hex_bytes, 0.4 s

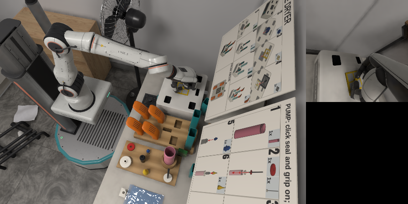R 130 930 609, 10 98 -14, 90 -3 44, 2, tips 24 47 155, 26 78 157, 10 62 96, -14 59 85, -30 57 77. Base. Camera 979, -4 87 50, 100 4 0

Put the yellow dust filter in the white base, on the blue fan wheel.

81080288186F7F97EEFFF800800800800800800800800800800800800800800800800800800
